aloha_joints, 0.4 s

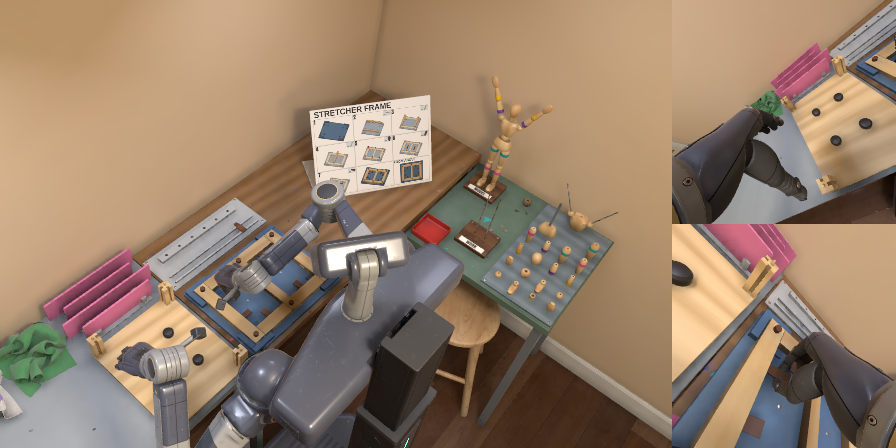R joints 17 83 -102 104 43 -88 90, 467 -34 22, 0 -14 -99, 100 -1 0, 4, tips 16 33 124, 16 59 125, 7 45 63, -10 43 56, -22 42 51. L joints -99 -66 140 129 76 -112 27, 348 321 203, 0 0 -100, -100 0 0, 96, tips 15 12 123, 21 -106 124, 4 -106 125, -13 -107 122, -28 -104 102. Torso joints 501. Base. Camera -335 659 1571, 37 -54 -76, -76 -64 9
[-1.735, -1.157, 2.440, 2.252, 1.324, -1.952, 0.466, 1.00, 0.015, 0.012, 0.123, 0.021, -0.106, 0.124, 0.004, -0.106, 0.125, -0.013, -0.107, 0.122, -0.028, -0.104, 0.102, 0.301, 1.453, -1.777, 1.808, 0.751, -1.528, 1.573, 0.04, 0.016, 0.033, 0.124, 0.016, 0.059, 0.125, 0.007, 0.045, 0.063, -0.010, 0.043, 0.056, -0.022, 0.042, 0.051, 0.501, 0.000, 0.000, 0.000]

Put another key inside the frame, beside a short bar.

[-1.735, -1.159, 2.442, 2.250, 1.326, -1.952, 0.466, 1.00, 0.015, 0.012, 0.123, 0.021, -0.106, 0.124, 0.004, -0.106, 0.125, -0.013, -0.107, 0.122, -0.028, -0.104, 0.102, 0.401, 1.411, -1.772, 1.855, 0.703, -1.404, 1.608, 0.00, 0.018, 0.049, 0.119, 0.019, 0.045, 0.120, 0.007, 0.045, 0.063, -0.010, 0.043, 0.055, -0.022, 0.042, 0.051, 0.500, 0.000, 0.000, 0.000]
